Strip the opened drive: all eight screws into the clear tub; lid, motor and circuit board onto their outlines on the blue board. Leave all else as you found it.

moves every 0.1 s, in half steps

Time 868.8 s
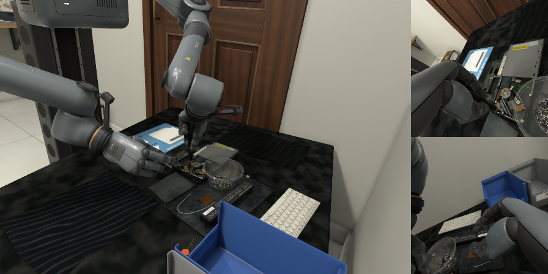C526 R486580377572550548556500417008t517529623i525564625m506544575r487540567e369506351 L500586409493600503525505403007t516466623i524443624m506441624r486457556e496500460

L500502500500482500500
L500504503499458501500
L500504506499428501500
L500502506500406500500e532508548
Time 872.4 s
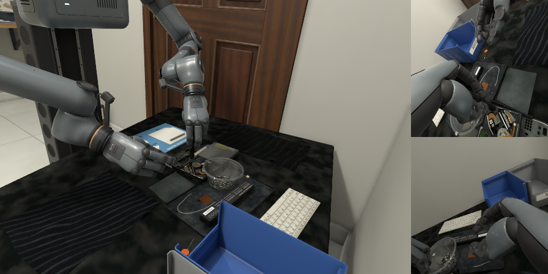C526 R486580377572550548556500417008t517529623i525564625m506544575r487540567e369506351 L499584408504600499489501599007t516466623i524443624m506441624r486457556e493524522

L507496499496584504500e590400477
L501496496496584504500
L493496496496586504500
L491496497496590504500
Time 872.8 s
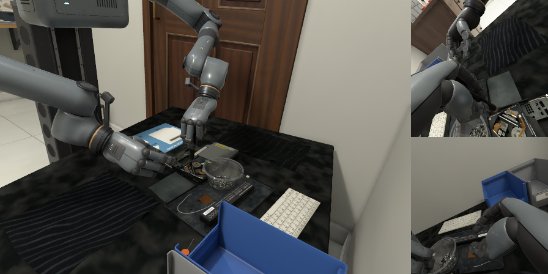C526 R486580377572550548556500417008t517529623i525564625m506544575r487540567e369506351 L499584408501600496550503586007t516466623i524443624m506441624r486457556e509506514

L496498499497594506500
L501498501497598506500
L504498501496604504500
L506498503496612504500
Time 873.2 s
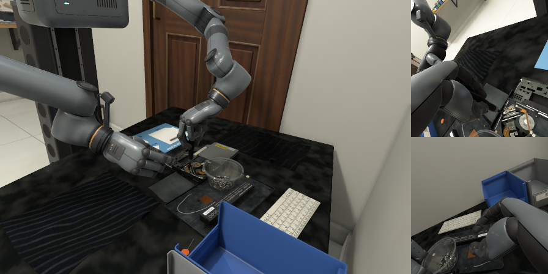C526 R486580377572550548556500417008t517529623i525564625m506544575r487540567e369506351 L500585409496600495595505531007t516466623i524443624m506441624r486457556e509505496

L504498499497614506500
L503498497497612506500e466482374
L501498496496610501500
L503498497496610499500e458482408
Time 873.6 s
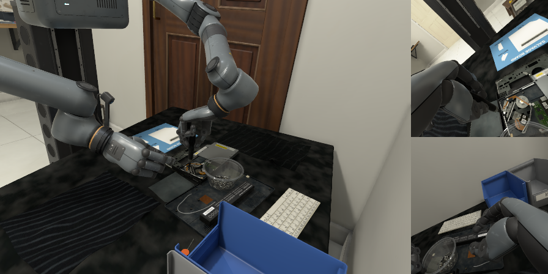C526 R486580376572550548556500417008t517529623i525564625m506544575r487540567e369506351 L501585409490600498587508451007t516466623i524443624m506441624r486457556e503503471

L499498499496612499500
L499500499497602497500
L499504499499574496500e486490475
L497506500500542497500
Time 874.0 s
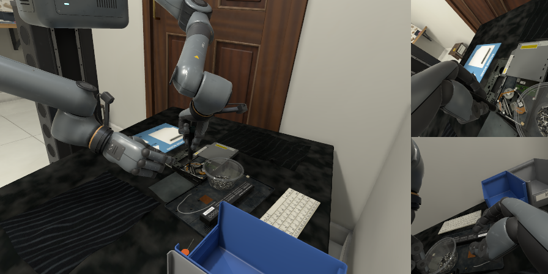C526 R486580376572550548556500417008t517529623i525564625m506544575r487540567e369506351 L501585409492600503533505406007t516466623i524443624m506441624r486457556e497500461

L499504499499518499500
L499504499
L500502500
hold
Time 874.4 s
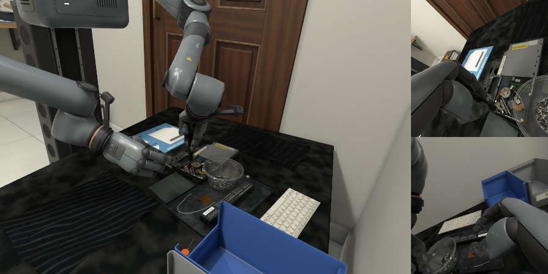C526 R486580377572550549556500417008t517529623i525564625m506544575r487540567e369506351 L500586409493600503525504403007t516466623i524443624m506441624r486457556e496500460

hold
hold
hold
hold
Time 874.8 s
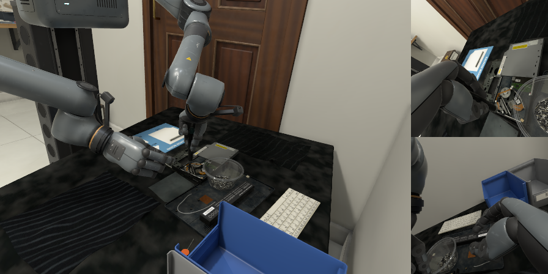C526 R486580377572550549556500417008t517529623i525564625m506544575r487540567e369506351 L500586409493600503526504403007t516466623i524443624m506441624r486457556e496500460

hold
hold
hold
L499496501
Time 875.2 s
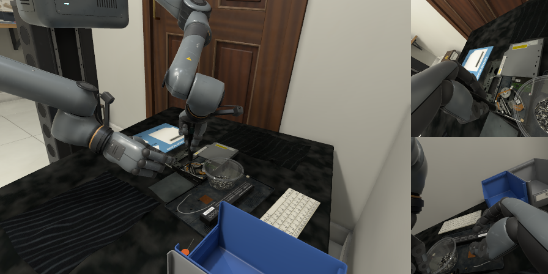C526 R486580377572550548556500417008t517529623i525564625m506544575r487540567e369506351 L500586409493600503526504403007t516466623i524443624m506441624r486457556e496500460

L499492501
L500498500
L500504500
hold
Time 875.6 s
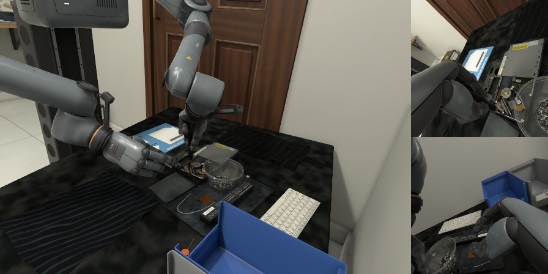C526 R486580377572550548556500417008t517529623i525564625m506544575r487540567e369506351 L500586409493600503526504403007t516466623i524443624m506441624r486457556e497500461

L500502500
hold
hold
hold
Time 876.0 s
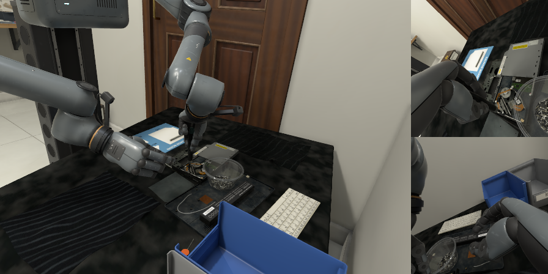C526 R486580376572550548556500417008t517529623i525564625m506544575r487540567e369506351 L500586409493600503526504403007t516466623i524443624m506441624r486457556e496500461

hold
hold
hold
hold
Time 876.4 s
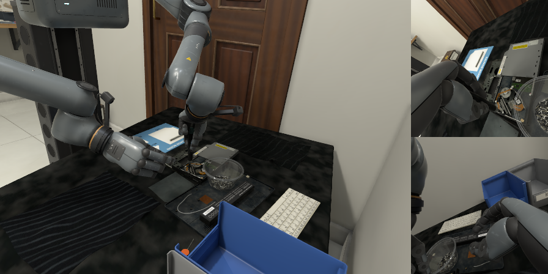C526 R486580376572550548556500417008t517529623i525564625m506544575r487540567e369506351 L500586409493600503526504403007t516466623i524443624m506441624r486457556e496500461

hold
hold
hold
hold
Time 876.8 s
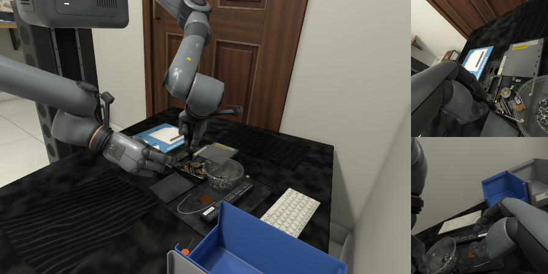C526 R486580377572550548556500417008t517529623i525564625m506544575r487540567e369506351 L500586409493600503526504403007t516466623i524443624m506441624r486457556e496500461

hold
hold
hold
L500502503500482500500
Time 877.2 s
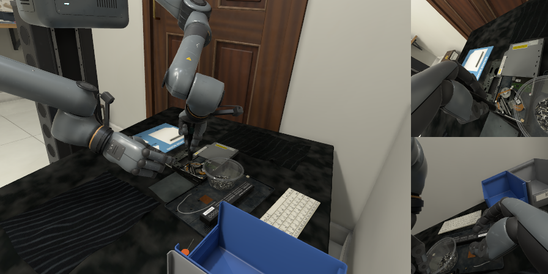C526 R486580377572550548556500417008t517529623i525564625m506544575r487540567e369506351 L500586409493600503526504403007t516466623i524443624m506441624r486457556e496500461

L500504503500458500500
L499502504500428500500
L500502506500404500500e532508551
L500502506500394500500
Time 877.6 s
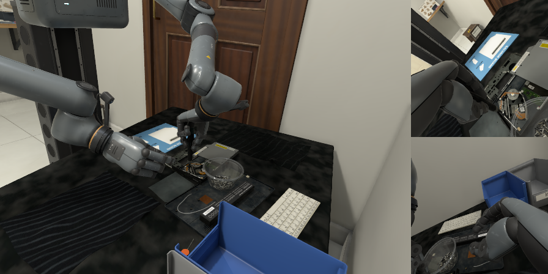C526 R486580376572550549556500417008t517529623i525564625m506544575r487540567e369506351 L500586409493600499569504427007t516466623i524443624m506441624r486457556e500502467

L497502506500390500500
L494500506500390500500e541512607
L494500503500392500500e532506613
L493502501500390500500
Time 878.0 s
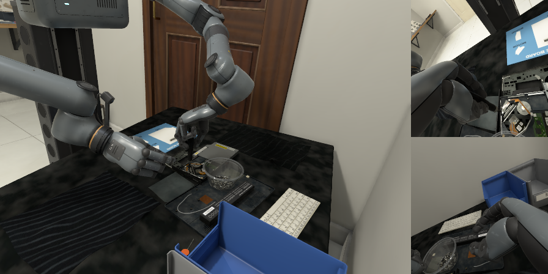C526 R486580377572550549556500417008t517529623i525564625m506544575r487540567e369506351 L499586410497600494600503500007t516466623i524443624m506441624r486457556e508504488

L492500500499390501500
L493500499500400500500e507496596
L493500496500406500500
L496500496499414499500
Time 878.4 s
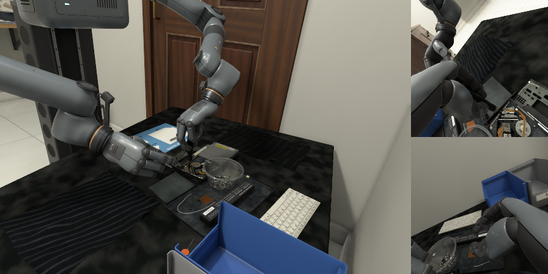C526 R486580377572550549556500417008t517529623i525564625m506544575r487540567e369506351 L498586409502600494578503563007t516466623i524443624m506441624r486457556e510504509

L497500497497420500500
L499500499497422500500e459552556
L500500500499422499500
L503500500499416499500
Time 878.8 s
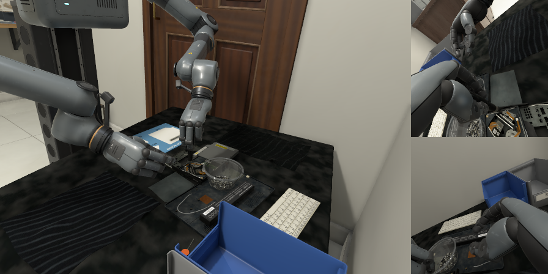C526 R486580377572550548556500417008t517529623i525564625m506544575r487540567e369506351 L498586409505600496521503598007t516466623i524443624m506441624r486457556e503513520

L500502500500406497500
L499502499499398496500
L497500497499392496500
L499500496501390496500
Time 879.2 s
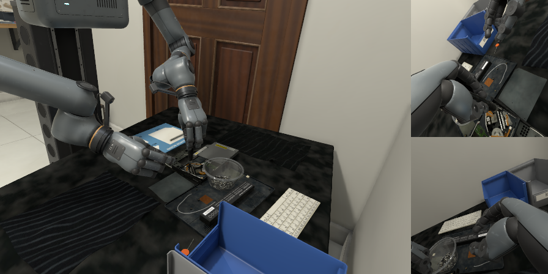C526 R486580377572550548556500417008t517529623i525564625m506544575r487540567e369506351 L498585408507600499449504586007t516466623i524443624m506441624r486457556e480534520

L499500496501390496500
L499500496501390496500e423536405
L500500497503388497500e457514396
L501498496503400497500
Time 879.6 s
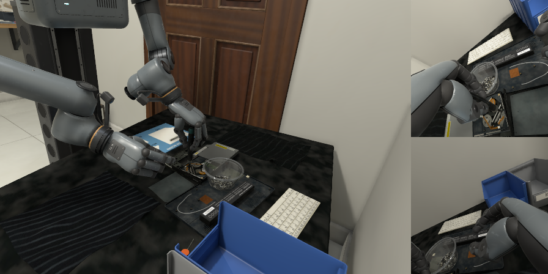C526 R486580377572550548556500417008t517529623i525564625m506544575r487540567e369506351 L499585407505600505402503521007t516466623i524443624m506441624r486457556e464543501

L501490496501424496500
L500486500501468499500
L500490503501538501500e526500539
L500496506501590504500e545500592
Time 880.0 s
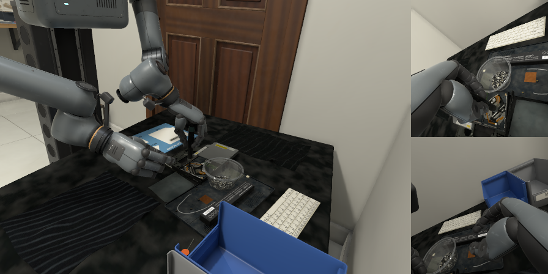C526 R486580376572550549556500417008t517529623i525564625m506544575r487540567e369506351 L499583407504600507400504501007t516466623i524443624m506441624r486457556e462542495

L500498506500608506500
L500498503499610504500
L500500500499612504500
L501500501497614506500e593440574
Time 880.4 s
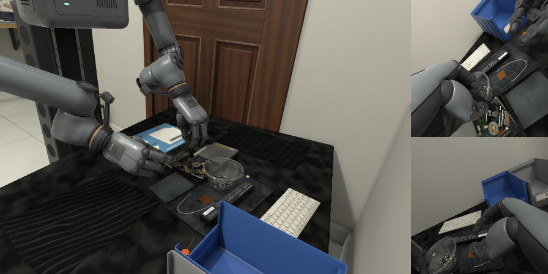C526 R486580377572550549556500417008t517529623i525564625m506544575r487540567e369506351 L499583408506600504433501574007t516466623i524443624m506441624r486457556e475538515

L503498503496612507500
L504498504496606504500
L504496501496598504500
L506496500496588504500
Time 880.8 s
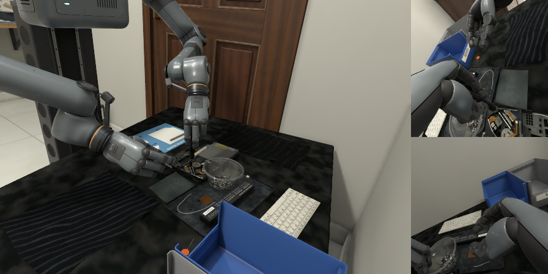C526 R486580377572550548556500417008t517529623i525564625m506544575r487540567e369506351 L499584409504600498506501600007t516466623i524443624m506441624r486457556e497520522

L503496497496584504500
L493496496497586506500
L491496497497588506500
L497498500497594506500
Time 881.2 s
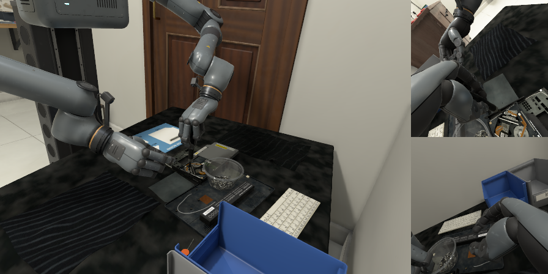C526 R486580377572550548556500417008t517529623i525564625m506544575r487540567e369506351 L499584409500600496564503577007t516466623i524443624m506441624r486457556e509506511

L501498501496598504500
L504498501496604504500
L504500501497610506500
L504500499497612506500
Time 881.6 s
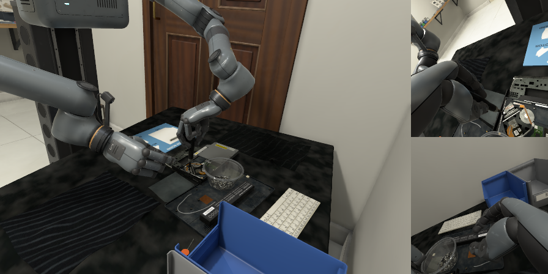C526 R486580377572550548556500417008t517529623i525564625m506544575r487540567e369506351 L500585409494600495599506510007t516466623i524443624m506441624r486457556e508506490

L503498497497612503500e471478376
L501498499496612501500
L503498497497610500500e458478406
L500500497499612499500
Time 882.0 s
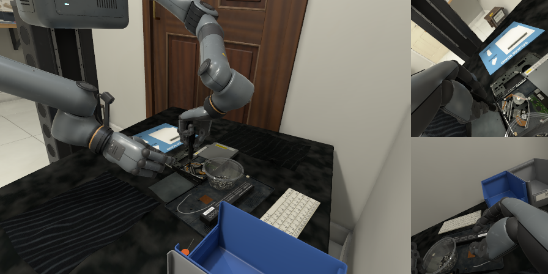C526 R486580376572550548556500417008t517529623i525564625m506544575r487540567e369506351 L501585409490600498581507441007t516466623i524443624m506441624r486457556e501502467

L500500497497602497500
L497502500497574497500
L497504500500542497500
L500506500500518497500
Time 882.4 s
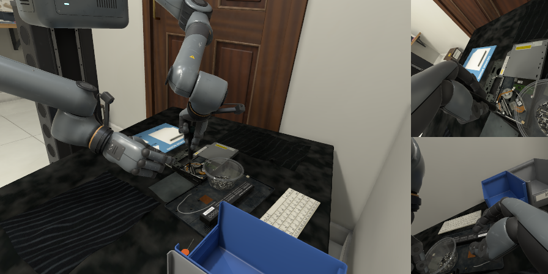C526 R486580376572550548556500417008t517529623i525564625m506544575r487540567e369506351 L501585409492600503530505405007t516466623i524443624m506441624r486457556e497501461

L499504499
hold
L500502500
L500502500
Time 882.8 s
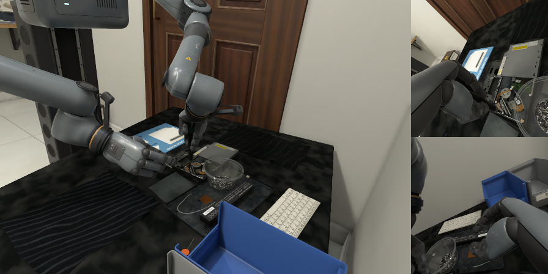C526 R486580377572550549556500417008t517529623i525564625m506544575r487540567e369506351 L500586409493600503525505403007t516466623i524443624m506441624r486457556e496501461

hold
hold
hold
hold
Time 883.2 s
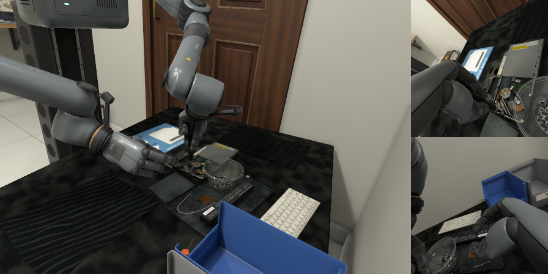C526 R486580377572550549556500417008t517529623i525564625m506544575r487540567e369506351 L500586409493600503526505403007t516466623i524443624m506441624r486457556e496501461

hold
hold
hold
L500496500
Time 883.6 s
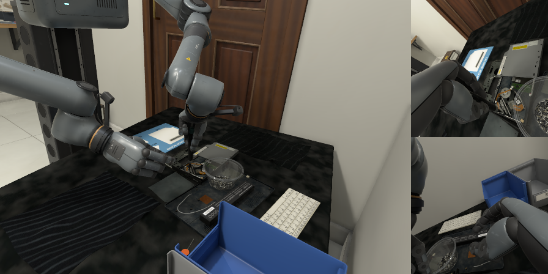C526 R486580377572550548556500417008t517529623i525564625m506544575r487540567e369506351 L500586409493600503526505403007t516466623i524443624m506441624r486457556e496501461

L499494501
hold
L500504500
hold
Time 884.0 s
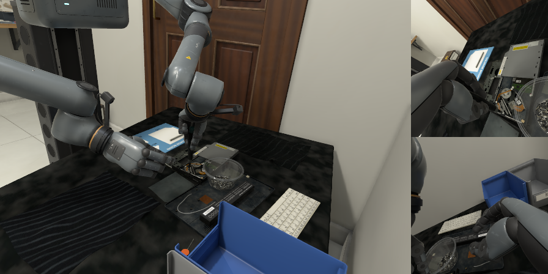C526 R486580377572550548556500417008t517529623i525564625m506544575r487540567e369506351 L500585409493600503526505403007t516466623i524443624m506441624r486457556e497501461

hold
hold
L500502500
L500504500
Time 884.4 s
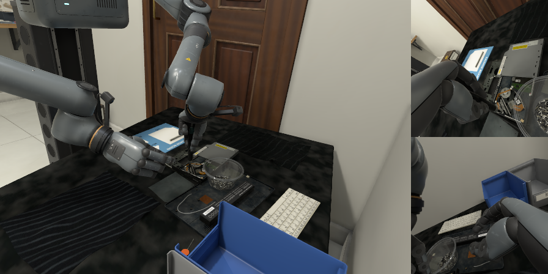C526 R486580377572550548556500417008t517529623i525564625m506544575r487540567e369506351 L500586409493600503526505403007t516466623i524443624m506441624r486457556e496501461

hold
hold
hold
hold
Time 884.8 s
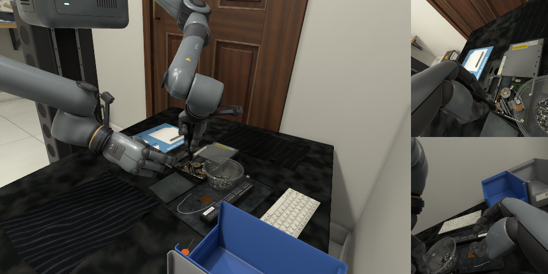C526 R486580377572550548556500417008t517529623i525564625m506544575r487540567e369506351 L500586409493600503526505403007t516466623i524443624m506441624r486457556e496501461

hold
L500502503499482501500e507496501
L500502503499458501500
L501502504500428500500
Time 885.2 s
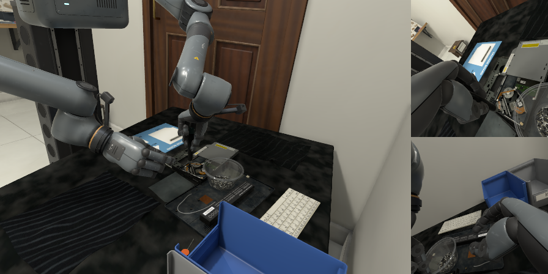C526 R486580377572550549556500417008t517529623i525564625m506544575r487540567e369506351 L500586409493600501540504408007t516466623i524443624m506441624r486457556e497501462

L500502506500406500500
L499502507501394501500
L497502506501392501500e542510589
L496500504500392500500
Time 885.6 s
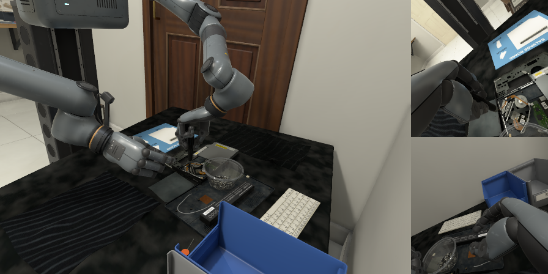C526 R486580377572550549556500417008t517529623i525564625m506544575r487540567e369506351 L500586410495600496595504470007t516466623i524443624m506441624r486457556e505503476

L493500504500392500500
L493502501500392500500
L493500499500392500500e514500612
L493500499500398500500
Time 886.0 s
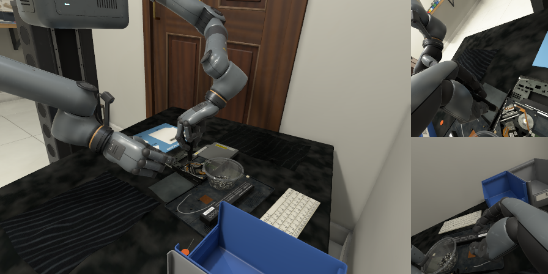C526 R486580377572550549556500417008t517529623i525564625m506544575r487540567e369506351 L498586410500600494588503548007t516466623i524443624m506441624r486457556e510505500

L493500499499406499500
L494500497499412499500
L497500497497416500500e479522561
L499500499497420500500
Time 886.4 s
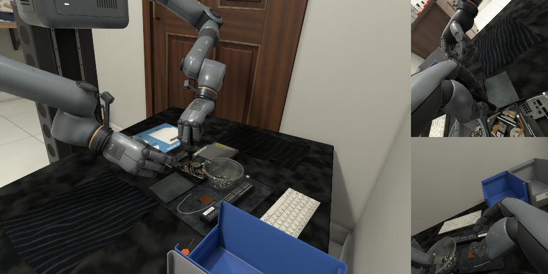C526 R486580377572550549556500417008t517529623i525564625m506544575r487540567e369506351 L498586409504600495548503588007t516466623i524443624m506441624r486457556e508506515

L501500501499420499500e434580553
L503500500499414499500
L501500499500402497500
L499502499499394496500
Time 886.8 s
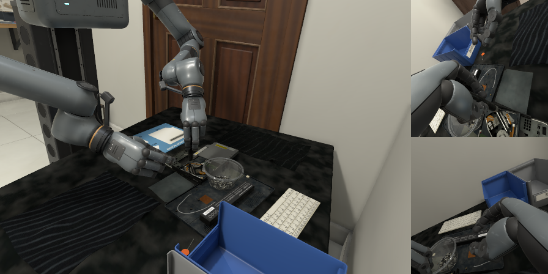C526 R486580377572550548556500417008t517529623i525564625m506544575r487540567e369506351 L498585408506600498475503597007t516466623i524443624m506441624r486457556e491525523

L497500497499390496500
L499500496501390496500
L500500494501390496500e409552416
L500500497501390496500e431530404
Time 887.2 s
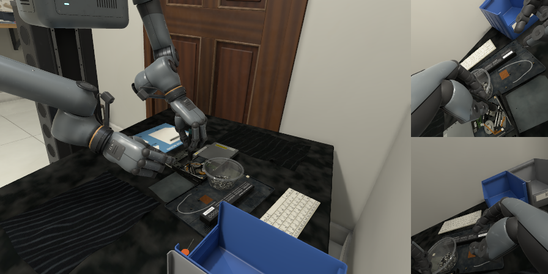C526 R486580377572550548556500417008t517529623i525564625m506544575r487540567e369506351 L498585407506600503412504548007t516466623i524443624m506441624r486457556e468541511

L500500497503390497500e457512396
L501496499503402497500
L503490497503426497500
L501486499501476499500
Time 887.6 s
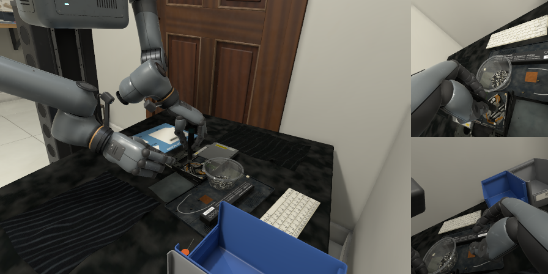C526 R486580376572550549556500417008t517529623i525564625m506544575r487540567e369506351 L499583407503600507401504488007t516466623i524443624m506441624r486457556e459542491

L499490504500544500500e527500546
L499498510500592503500e543500596
L499498507501610504500
L500498503499612504500
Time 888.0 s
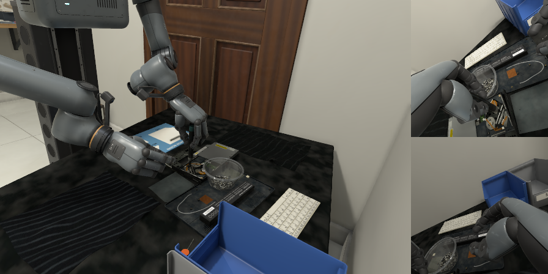C526 R486580377572550549556500417008t517529623i525564625m506544575r487540567e369506351 L499583408506600505414503552007t516466623i524443624m506441624r486457556e467542506

L500500500499612504500
L501500501499610504500e595440571
L504498504496612504500
L507498504496606504500
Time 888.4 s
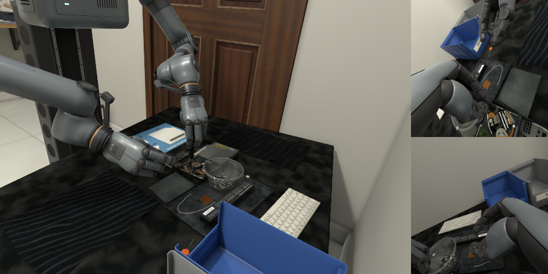C526 R486580377572550548556500417008t517529623i525564625m506544575r487540567e369506351 L499584409506600499480502598007t516466623i524443624m506441624r486457556e486530522

L507496501496596504500
L506496500497588506500
L500496497499584504500
L496494496497582503500
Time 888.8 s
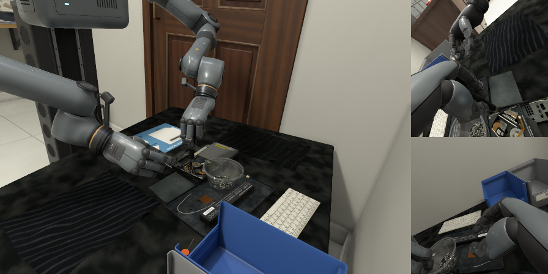C526 R486580376572550548556500417008t517529623i525564625m506544575r487540567e369506351 L499584408503600495544503590007t516466623i524443624m506441624r486457556e506510518

L494496497497586503500
L497498500499592504500
L501498501497598506500
L504498501497604506500
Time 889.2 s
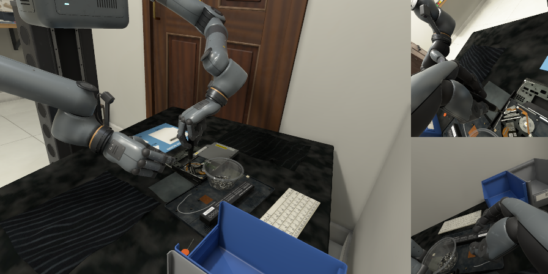C526 R486580377572550548556500417008t517529623i525564625m506544575r487540567e369506351 L499585409497600494591505541007t516466623i524443624m506441624r486457556e510505503

L506498503497608503500
L506498500497610503500
L503498497499612504500e469482374
L501498496499610501500e464474383
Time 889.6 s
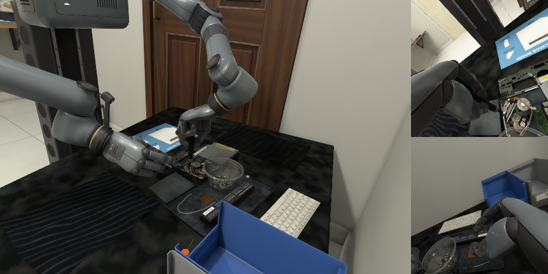C526 R486580376572550548556500417008t517529623i525564625m506544575r487540567e369506351 L500585409491600497592507460007t516466623i524443624m506441624r486457556e506504478

L501498496497610500500
L500500497499610499500
L500500497499604499500e471486447
L500502497499576499500
